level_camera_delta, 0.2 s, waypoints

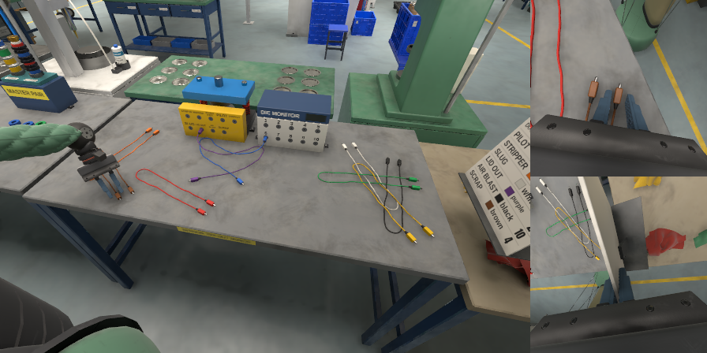R 688 291 432, -20 98 4, 96 20 -20, 4. L -522 648 575, 34 87 -36, -73 0 -68, 25. Base. Head 19 45. Camera 671, 0 71 71, 100 0 0

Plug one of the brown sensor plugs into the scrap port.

R500497500500500501496 L500506500500500500500 B500500500
